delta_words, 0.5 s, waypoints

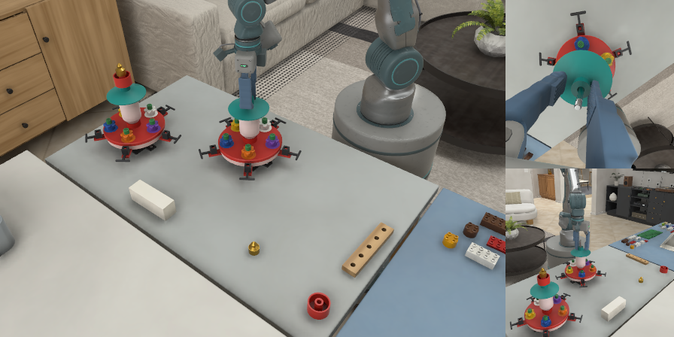R -30 690 1056, -1 100 0, 15 0 99, 39. Base. Camera 1640, -2 67 74, 100 3 0

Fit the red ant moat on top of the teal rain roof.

R right 3 up 89 near 6 tipaway 0 B500500500
